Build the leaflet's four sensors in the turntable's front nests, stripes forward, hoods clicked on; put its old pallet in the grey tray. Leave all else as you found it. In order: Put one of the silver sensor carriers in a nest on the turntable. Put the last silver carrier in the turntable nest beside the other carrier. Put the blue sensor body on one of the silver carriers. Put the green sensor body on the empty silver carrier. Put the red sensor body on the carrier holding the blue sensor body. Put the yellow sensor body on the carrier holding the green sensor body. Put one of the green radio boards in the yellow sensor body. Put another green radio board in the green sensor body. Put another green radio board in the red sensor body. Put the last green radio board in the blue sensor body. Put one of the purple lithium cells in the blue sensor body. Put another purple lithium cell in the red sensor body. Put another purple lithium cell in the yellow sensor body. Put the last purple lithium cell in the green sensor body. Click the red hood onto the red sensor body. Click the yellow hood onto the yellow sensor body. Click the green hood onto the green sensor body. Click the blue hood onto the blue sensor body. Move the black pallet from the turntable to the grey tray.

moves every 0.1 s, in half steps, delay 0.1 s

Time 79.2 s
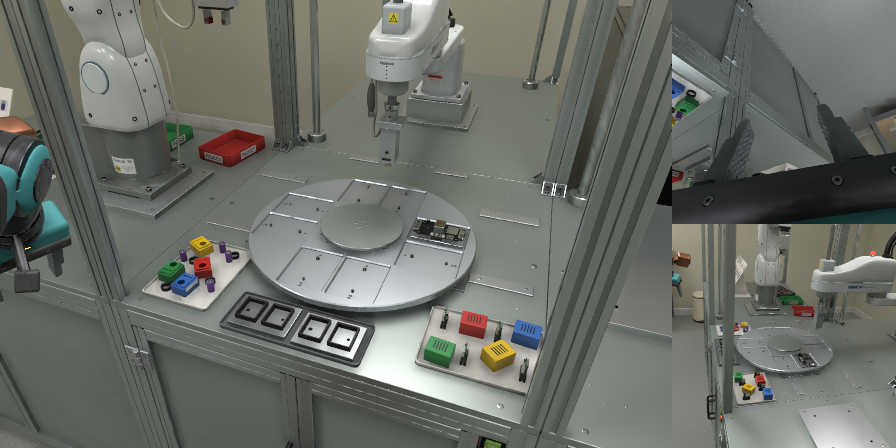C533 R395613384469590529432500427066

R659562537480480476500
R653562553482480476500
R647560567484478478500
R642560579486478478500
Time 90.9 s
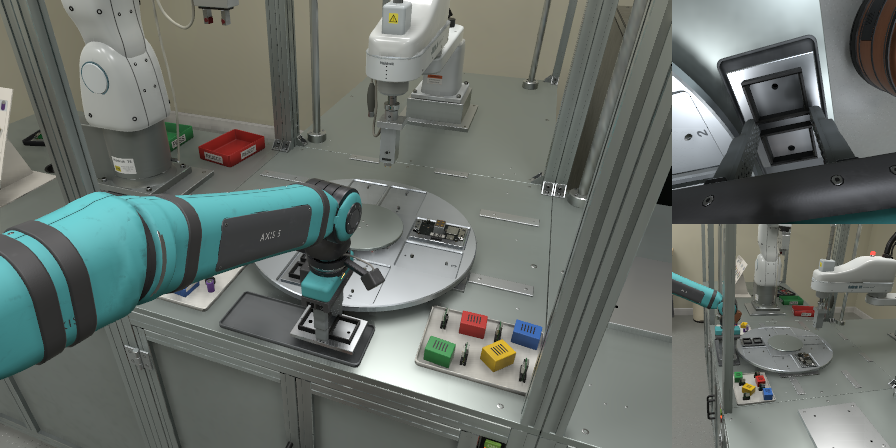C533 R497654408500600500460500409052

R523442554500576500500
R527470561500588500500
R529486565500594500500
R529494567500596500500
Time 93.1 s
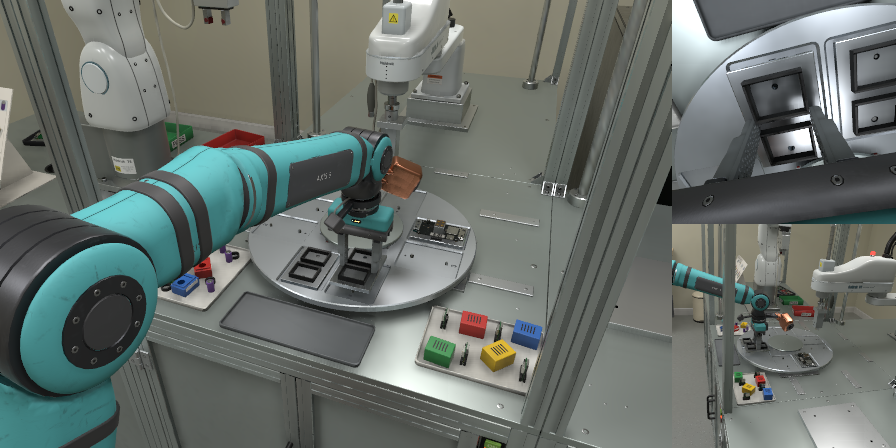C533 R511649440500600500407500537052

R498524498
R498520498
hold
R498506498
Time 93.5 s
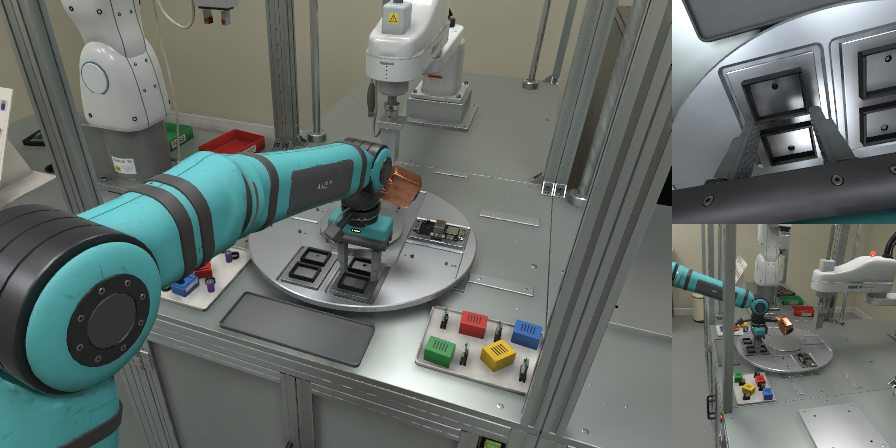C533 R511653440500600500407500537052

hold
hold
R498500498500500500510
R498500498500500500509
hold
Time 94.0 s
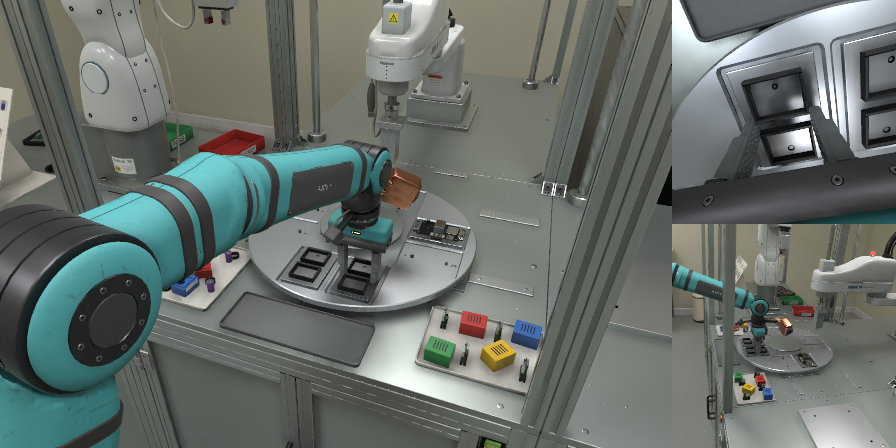C533 R511654440500600500407500537058

hold
R498480498
R496450498
R476418499
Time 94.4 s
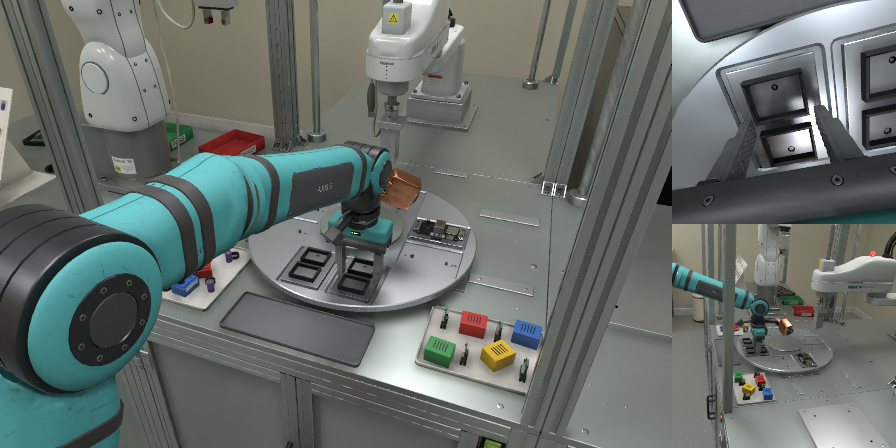C533 R511654440500600500407500537061

R442398499500502500500
R398408500
R360444501500504500500
R336482503500504500478
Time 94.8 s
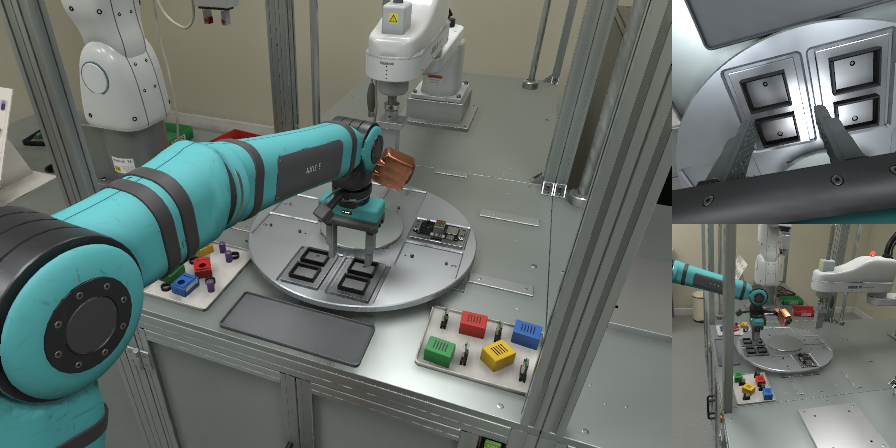C533 R504641440500600500408500538061

R324508502500504500500
R318520504500506500500
R316524502
R316526502
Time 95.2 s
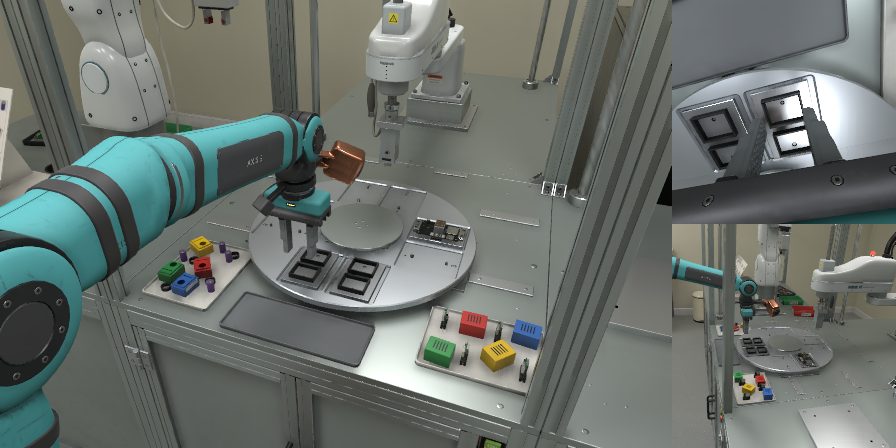C533 R479640440500600500408500540039

R316526502502504502500
R316526502502504502500
R316528502500506502500
R332524502
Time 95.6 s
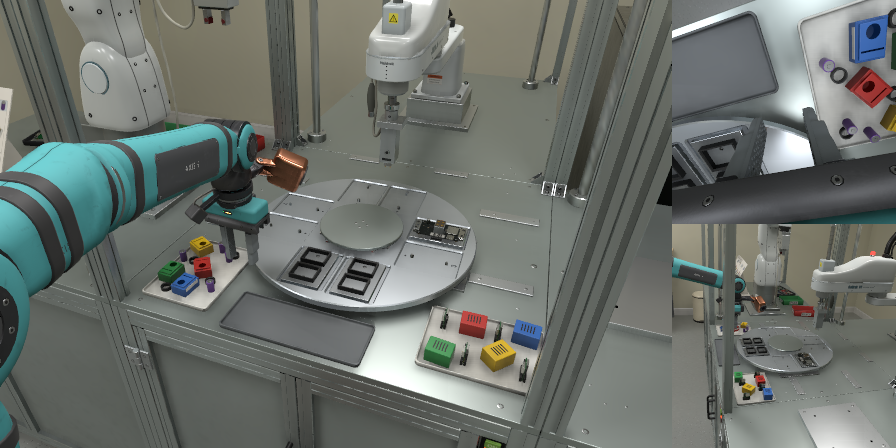C533 R452645441501600500409500542039

R358520501500504502500
R398514502
R438508499
hold
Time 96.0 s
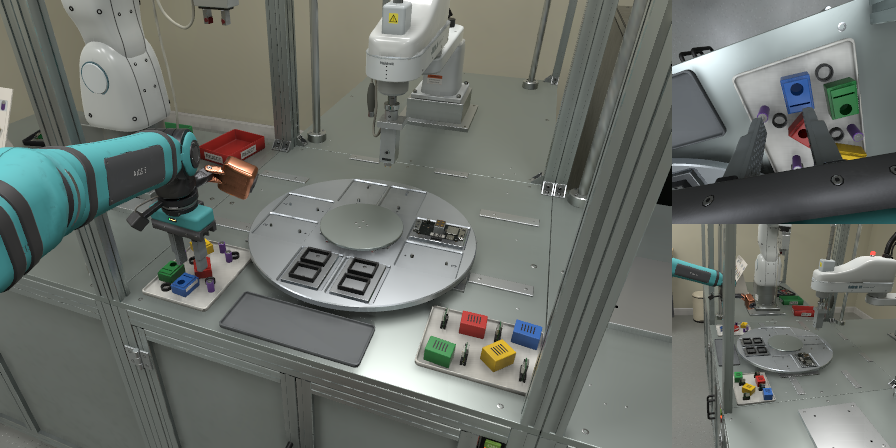C533 R429648441501600500410501544039

R490500498
hold
hold
R500516498
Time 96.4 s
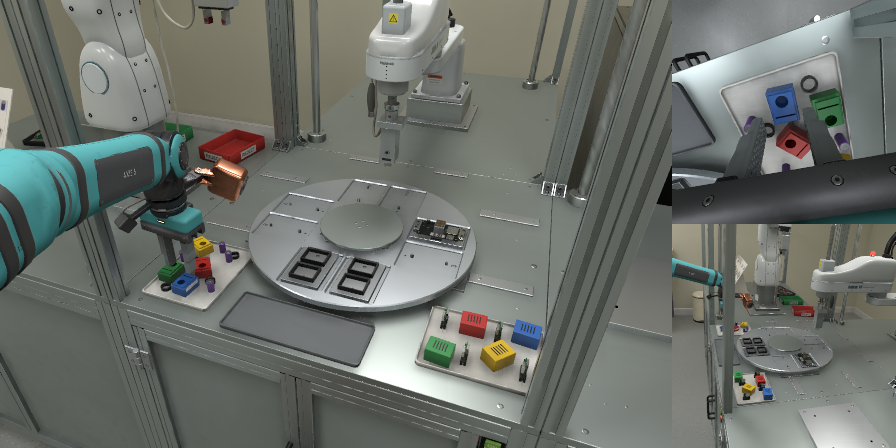C533 R425649442500600500410500544039

R498534498
R498546498
R498546498
R498538498
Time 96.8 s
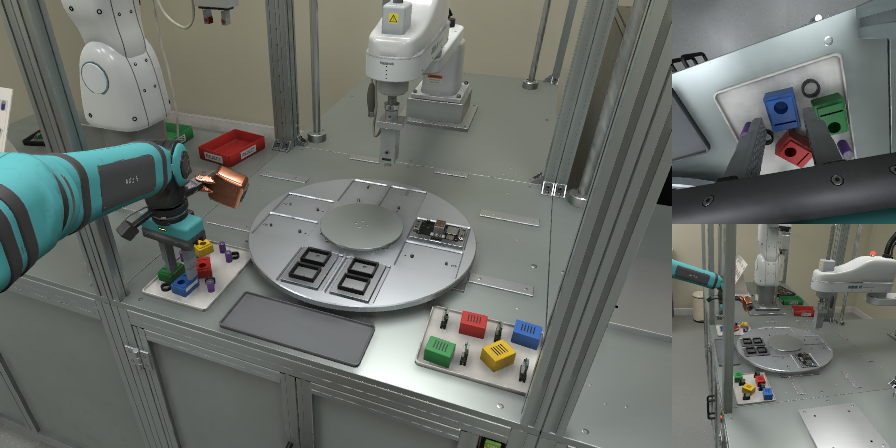C533 R425654442500600500410500544039

R500534498
hold
R500512498
hold
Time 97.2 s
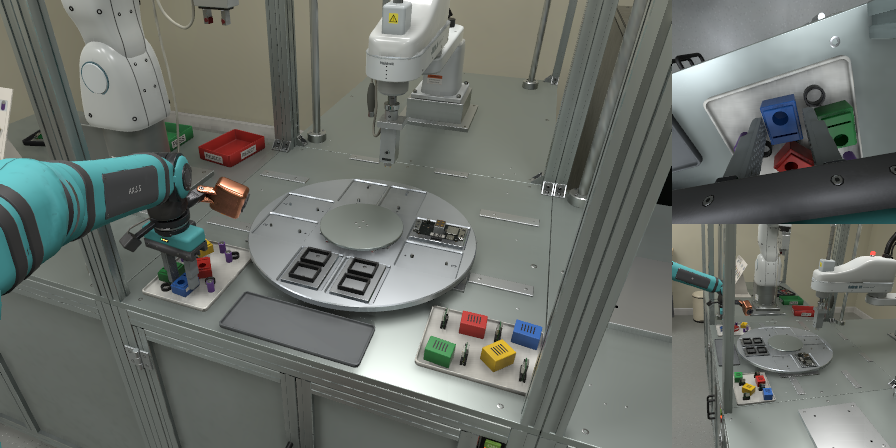C533 R425659441500600500410500544039

R500500498500500500483
hold
hold
hold
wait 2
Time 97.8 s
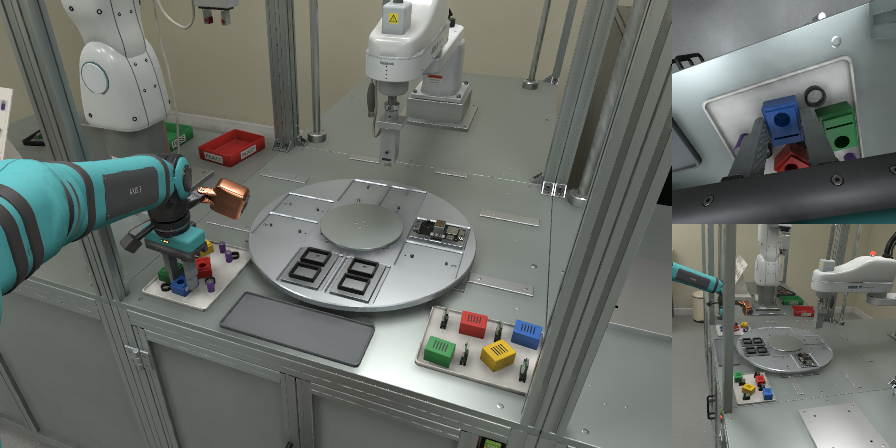C533 R425659441500600500410500544033

R500480498
R504460498500502500500
R518428500500514500500
R538408499500528500500
R570418501500552500500
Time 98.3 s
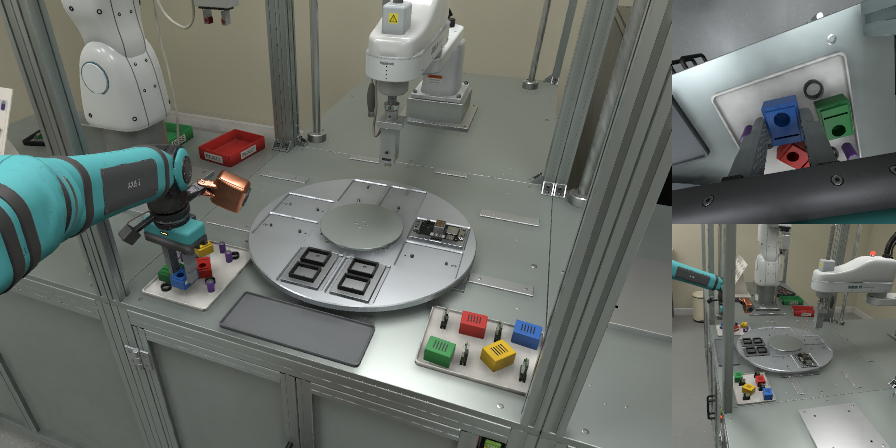C533 R426653442500600500412500547033

R600440500500572500500
R622468499500586500500
R634486501500594498500
R636494499500596498500
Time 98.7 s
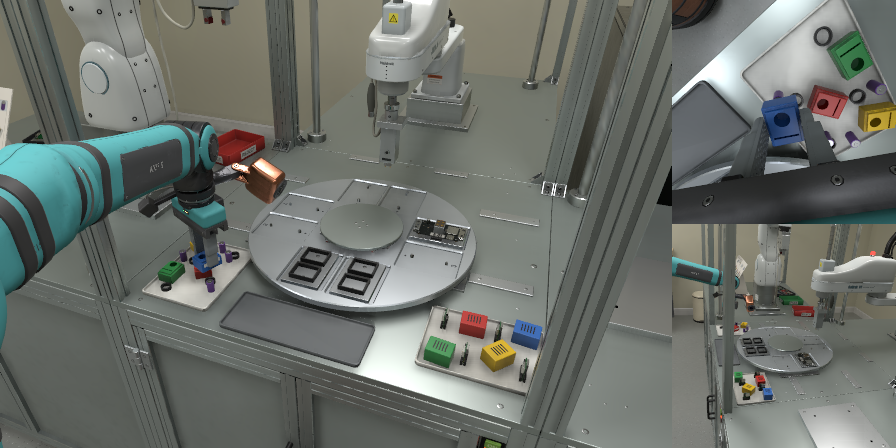C533 R440644442499600500435499576033

R638498499498596498500
R638498501500598498500
R638500501498598498500
R634502501500596498500
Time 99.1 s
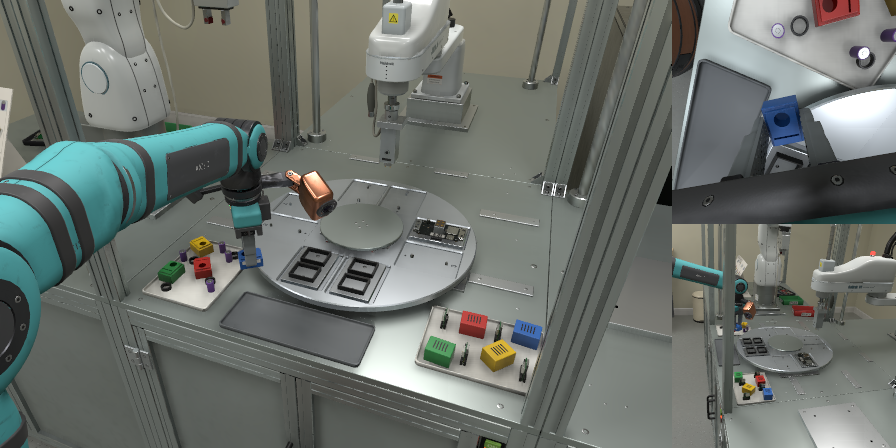C533 R461644442499600501480499598033

R626500499500590500500
R606498500500576500500
R582500498500558500500
R550498499498536498500
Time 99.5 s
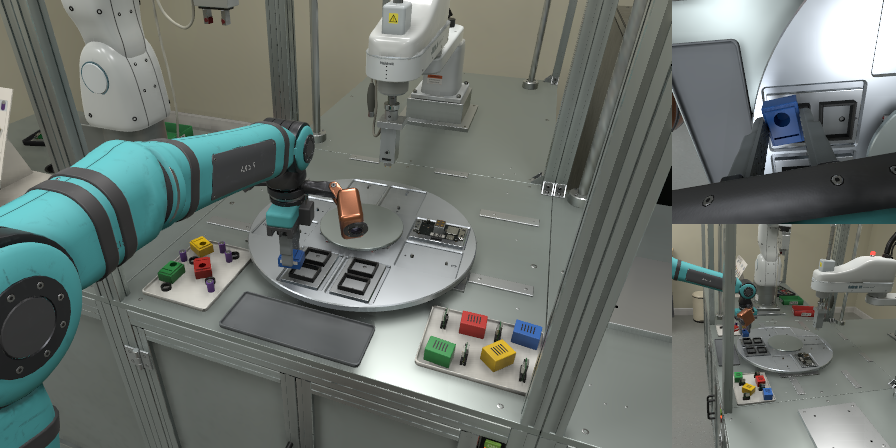C533 R480645443499600501526500596033

hold
hold
hold
hold
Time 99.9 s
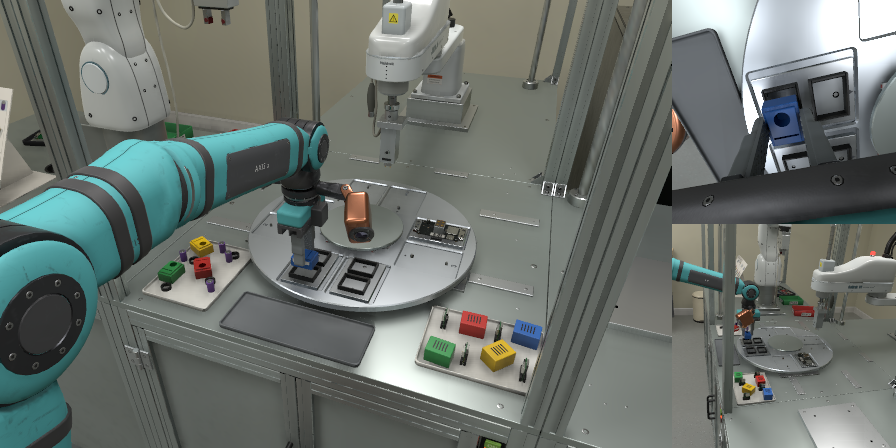C533 R484645443500600500537500593033

hold
R498512500
R498524500502500500500
R498530500
R498528500
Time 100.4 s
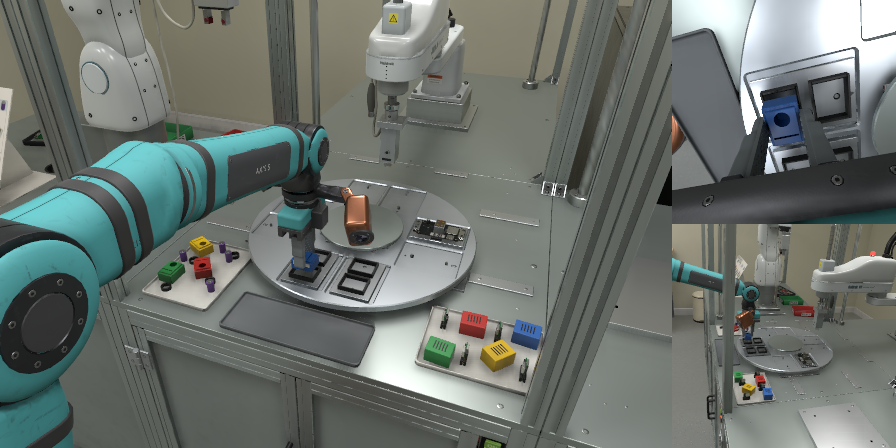C533 R484647443500600500537500593033

R498522498
R498520498
hold
hold
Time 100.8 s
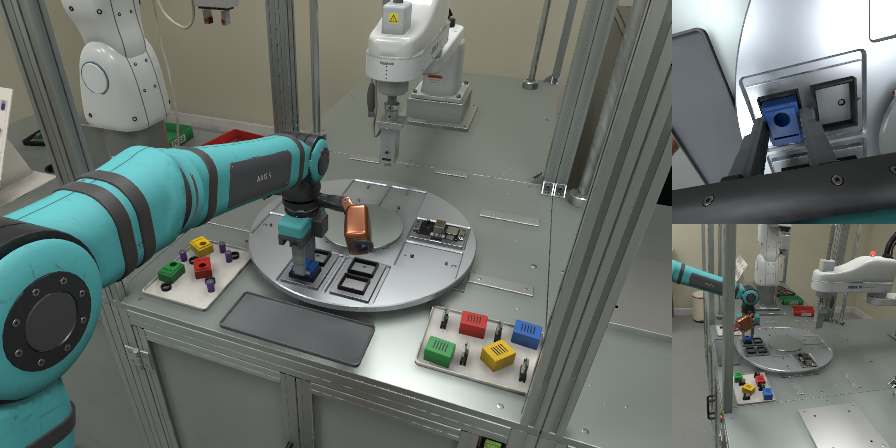C533 R484651443500600501537499593033

hold
R498500498500500500510
hold
hold
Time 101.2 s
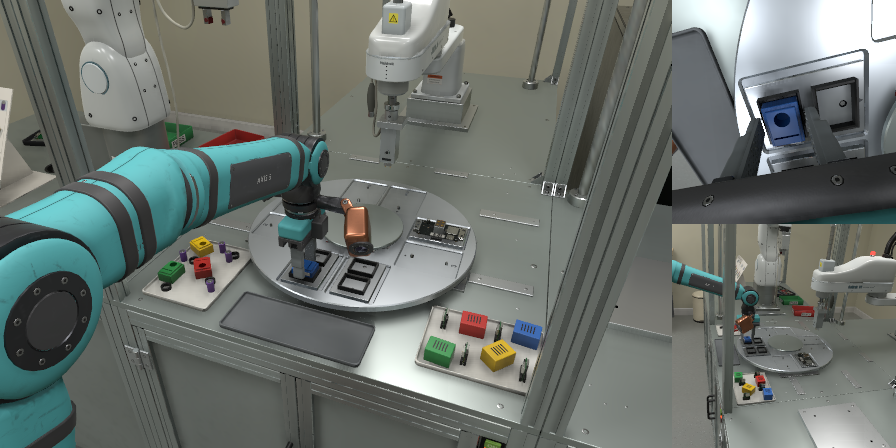C533 R484652443500600500537500593043

hold
R498492498
R494470498
R484446500
R446436505
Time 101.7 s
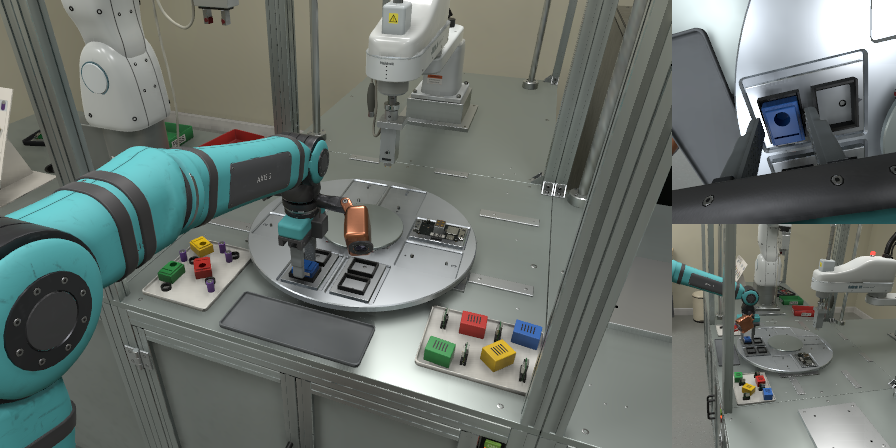C533 R484650443500600500537500593043

R404442512
R366466517
R344488517500502500515
R336506517
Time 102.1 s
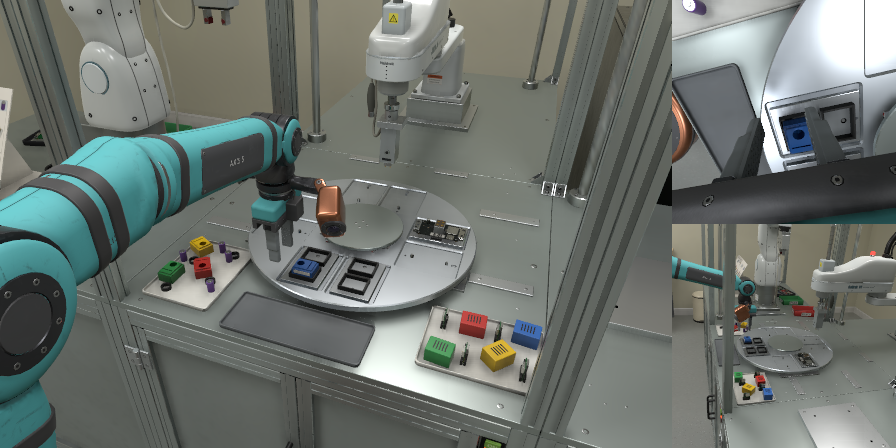C533 R471642445500600500537499593046

R332516520
R330520520
R330522520
R332520520
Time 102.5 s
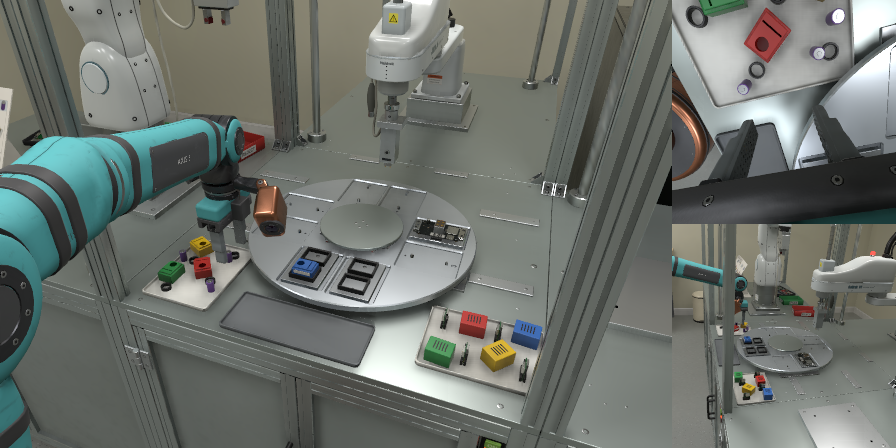C533 R445645448501600500538499592058

R338520517
R360516515
R388514512
R428508508
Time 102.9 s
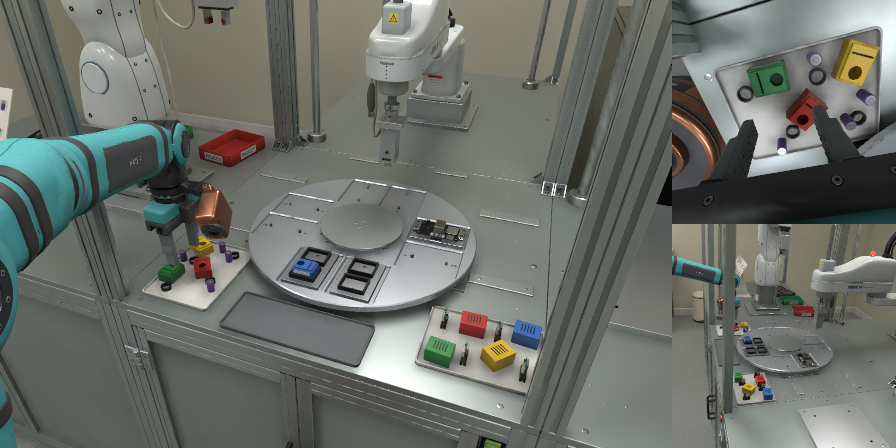C533 R422648451501600500538499592058

hold
hold
hold
hold
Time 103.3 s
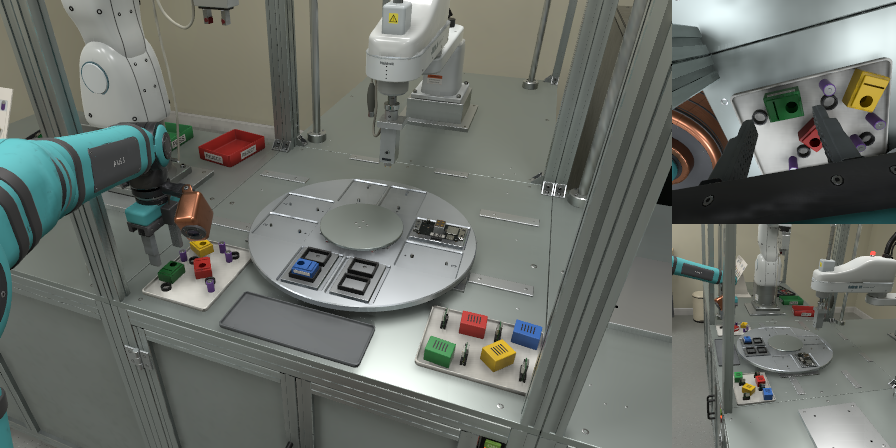C533 R415649452500600500538500592058

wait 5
R502516498
R502532498
R502544500
R502544500
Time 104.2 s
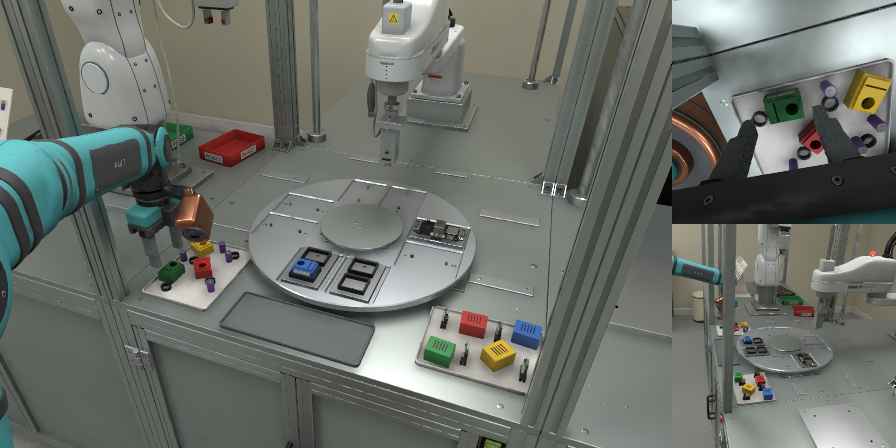C533 R415651452500600500538500592058

R502540498
R502534498
R500524498
hold
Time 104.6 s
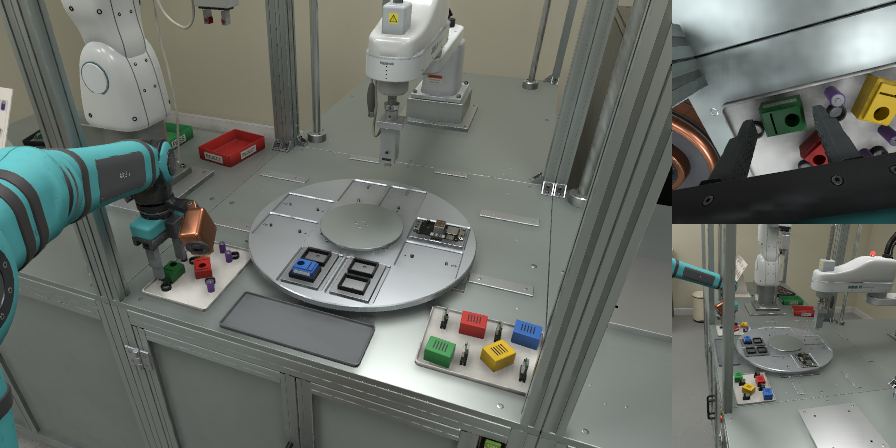C533 R415657452500600500538500592058

R500504498
R500500498500500500474
hold
hold
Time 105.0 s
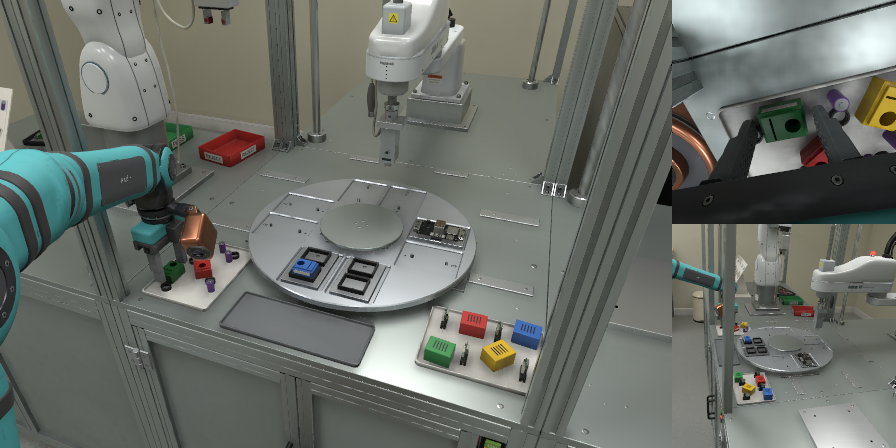C533 R415659452500600500538500592052

hold
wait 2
R502478498
R506454496500498500500
R528422491500488500500
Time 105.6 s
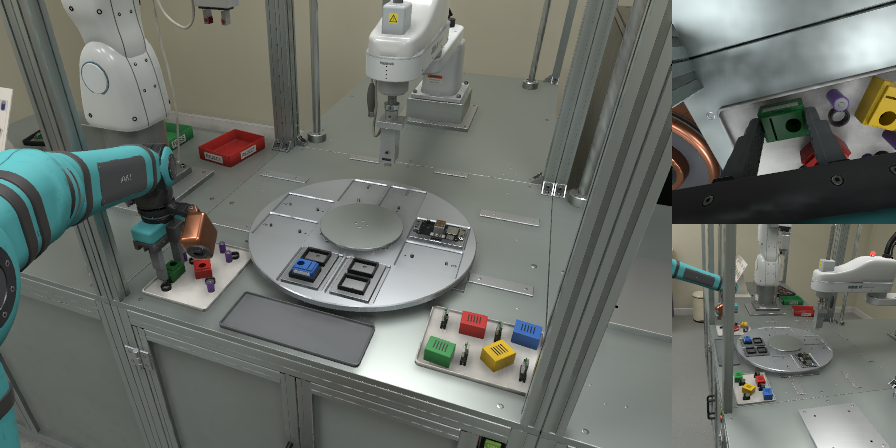C533 R416658452500600500538500592043

R556402487500474500500
R600414478500452500500
R637440471500434500500
R663466467500420500500
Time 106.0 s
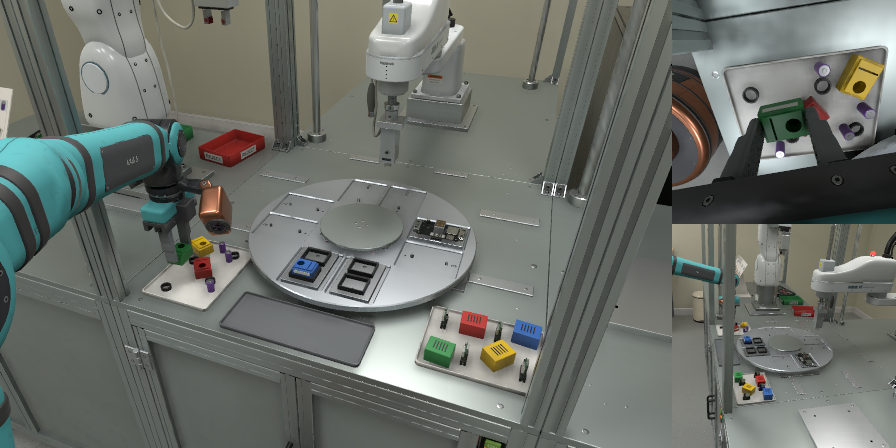C533 R424646450500600500523500597043

R675482462500416500500
R679488462502414498500
R681492460502412498500
R681492460502412498500
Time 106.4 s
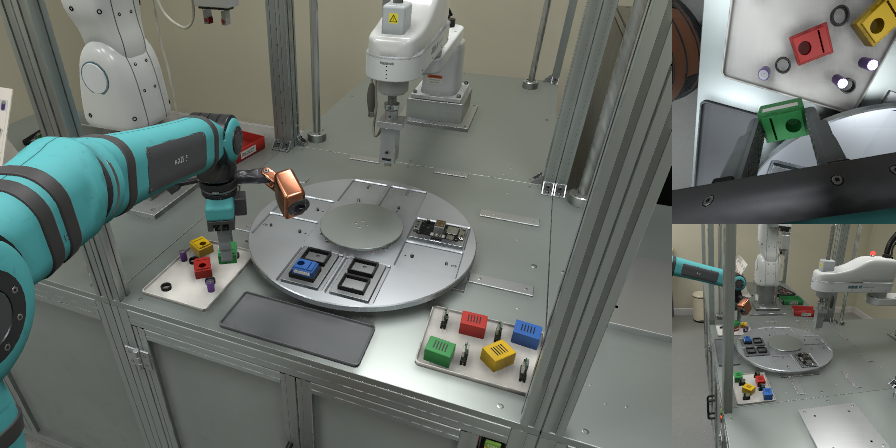C533 R450643445499600500480500598043

R683492460502412498500
R683492460502412498500
R681492460502412496500
R677496460500414496500
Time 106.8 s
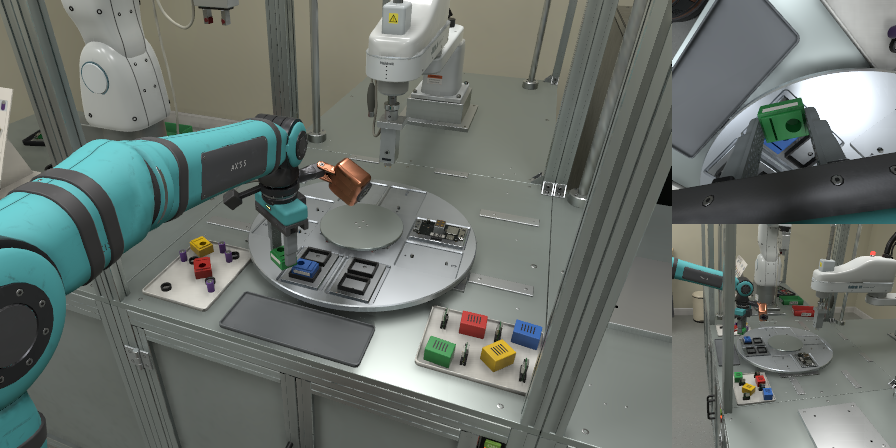C533 R478642439499600500438499578043

R667500462500418496500
R637510469500432498500
R602520478500450498500
R560518485500470498500
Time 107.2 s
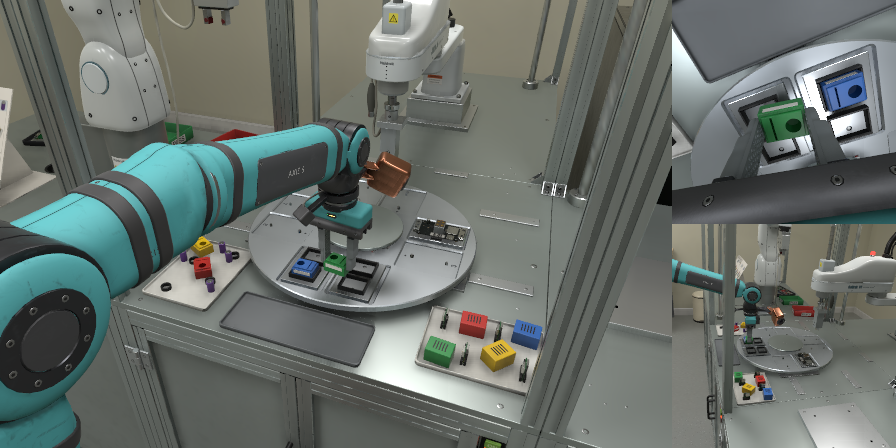C533 R503643434499600500411499546043

hold
R512504496500494500500
hold
hold
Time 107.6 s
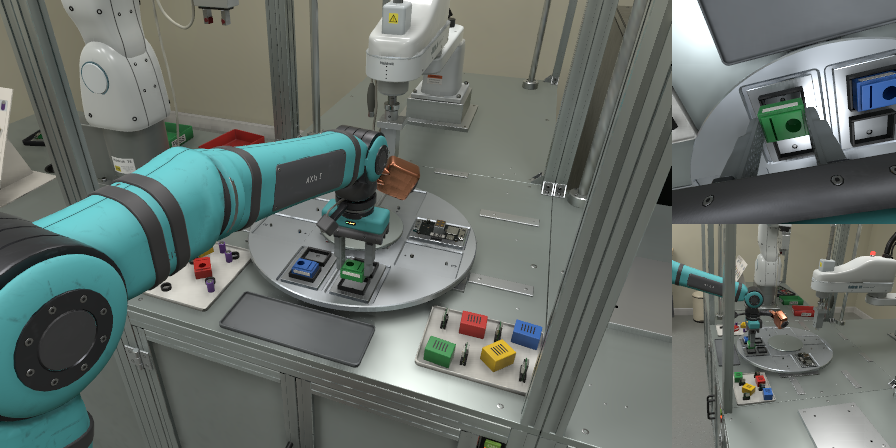C533 R508645433500600500407500538043

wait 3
R496496498
R494496498
hold
hold
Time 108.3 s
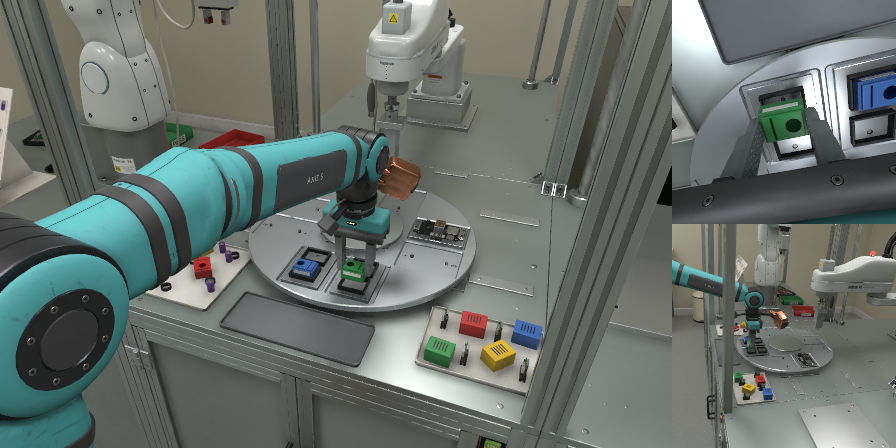C533 R508645433500600500407500538043

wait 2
R498510498
R498524500
R498530500
R498528500
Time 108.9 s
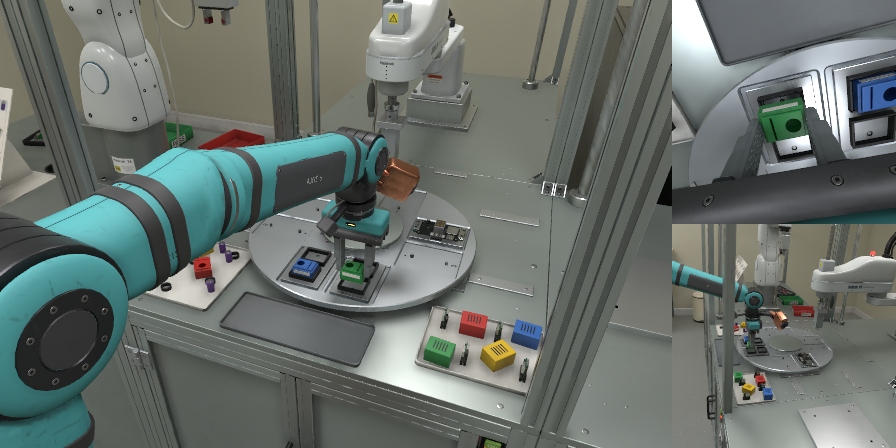C533 R508646433500600500407500538043

R498522498
R498518498
R498512498
R498506498
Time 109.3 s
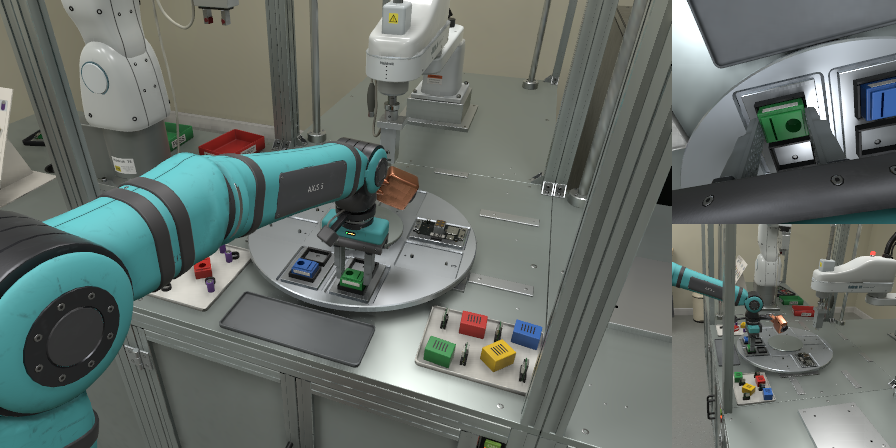C533 R508651433500600500407500538043

hold
hold
R498500498500498500510
hold
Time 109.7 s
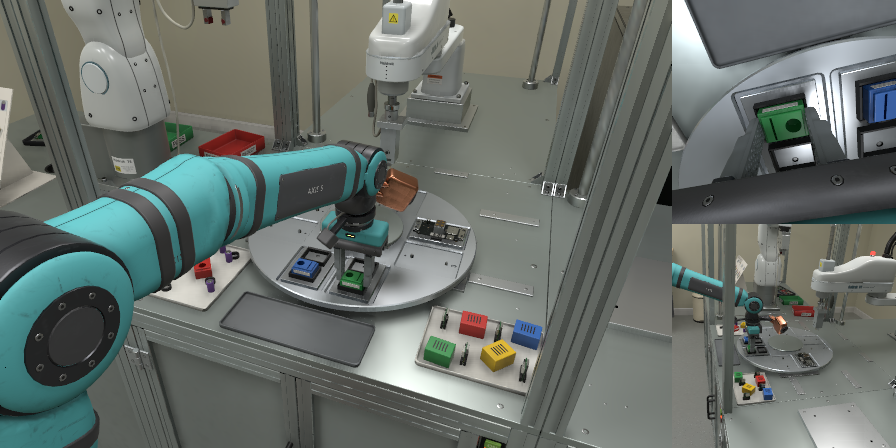C533 R508651433500600500407500538043

hold
hold
R498482498
R496456498
